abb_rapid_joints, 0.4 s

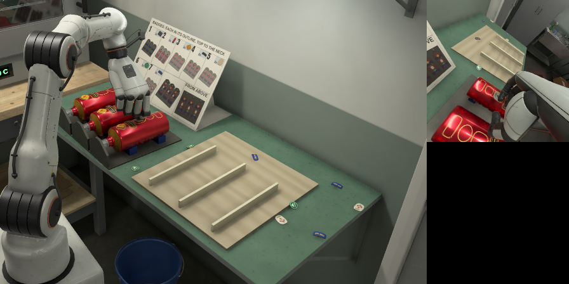R joints -44 26 80 -54 110 97, 515 348 110, -1 22 -98, 7 -97 -22, 16, tips 24 40 155, 24 93 156, 9 62 105, -14 57 93, -30 55 83. Torso joints 467. Base. Camera -172 -921 949, 53 65 -55, 80 -60 7
MoveAbsJ [-44.5,26.0,79.6,-53.9,109.9,97.3], vmax, fine, tool0;
g_MoveTo 16.3;
Set_thumb [24.0,39.9,154.7];
Set_index [24.2,93.4,156.4];
Set_middle [9.2,61.7,105.0];
Set_ring [-13.9,57.2,93.3];
Set_little [-29.9,54.9,83.2];
Set_torso [466.5];
Set_base [0.0,0.0,0.0];

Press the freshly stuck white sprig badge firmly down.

MoveAbsJ [-43.8,25.3,81.2,-51.1,106.7,98.4], vmax, fine, tool0;
Set_thumb [24.1,40.1,154.7];
Set_index [24.0,92.7,156.1];
Set_middle [9.1,61.7,104.5];
Set_ring [-13.9,57.3,93.4];
Set_little [-30.0,55.9,84.9];
